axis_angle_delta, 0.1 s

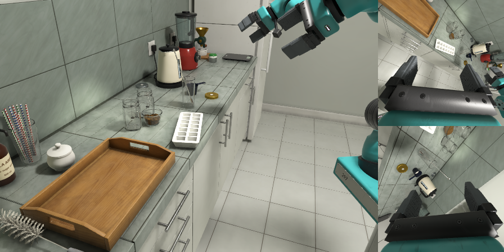R 458 -544 387, 74 -24 -63, 64 54 54, 94. L 500 -54 462, 65 -44 -62, -15 -87 46, 94. Camera 794 630 593, -7 -88 -47, -100 8 0

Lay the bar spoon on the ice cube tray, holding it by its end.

stay
